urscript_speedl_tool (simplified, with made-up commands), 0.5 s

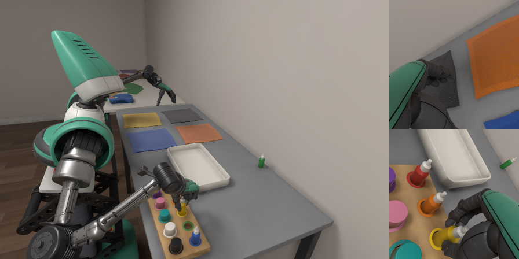R -17 558 569, 3 100 0, 46 -2 89, 17, tips 15 30 124, 24 62 125, 6 63 125, -10 43 56, -22 42 51. L -155 433 1287, 1 100 0, -81 0 -58, 96, tips 15 12 123, 21 -106 124, 4 -106 125, -13 -107 122, -28 -104 102. Base. Camera 1446, 2 43 90, 100 -5 0

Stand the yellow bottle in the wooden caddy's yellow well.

right: speedl(in_tool([0.001, -0.001, 0.023, 0.00, 0.00, 0.00]), a=5)
right: rq_move(249)
right: set_thumb([0.000, 0.000, 0.000])
right: set_index([0.000, 0.000, 0.000])
right: set_middle([0.000, 0.000, 0.000])
right: set_ring([0.000, 0.000, 0.000])
right: set_little([0.000, 0.000, 0.000])
left: speedl(in_tool([0.000, 0.000, 0.000, 0.00, 0.00, 0.00]), a=5)
left: rq_move(0)
left: set_thumb([0.000, 0.000, 0.000])
left: set_index([0.000, 0.000, 0.000])
left: set_middle([0.000, 0.000, 0.000])
left: set_ring([0.000, 0.000, 0.000])
left: set_little([0.000, 0.000, 0.000])
set_base([0.000, 0.000, 0.000])
